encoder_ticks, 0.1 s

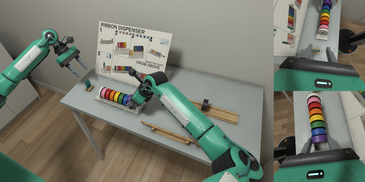R joints 62 22 -69 92 -99 67 -30, 597 55 54, 0 59 -80, 100 1 0, 54. L joints 47 51 -30 88 -83 97 -64, 613 342 133, 0 -60 -80, -100 0 0, 50. Torso joints 631. Base. Camera 150 -261 695, 58 37 -73, 45 -89 -9
2754,2303,1267,3092,927,2814,1704,54,2588,2632,1705,3052,1104,3148,1325,50,631,0,0,2048

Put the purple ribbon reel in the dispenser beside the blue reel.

2751,2302,1265,3089,925,2811,1701,45,2587,2632,1706,3052,1104,3147,1325,50,631,0,0,2048
